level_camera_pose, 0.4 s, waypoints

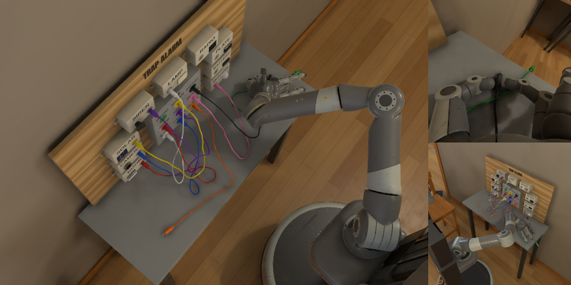R 251 1476 878, 26 54 80, 96 -19 -18, 18, tips 0 -22 158, 30 124 157, 0 19 160, -30 125 157. Base. Camera 1490, 2 92 38, 100 -3 0
R563869470526554580596481482018t500500500i500500500m500500500r500500500 B500500500

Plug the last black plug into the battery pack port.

R563869470526554580596481482007t500505500m500494500r500501500
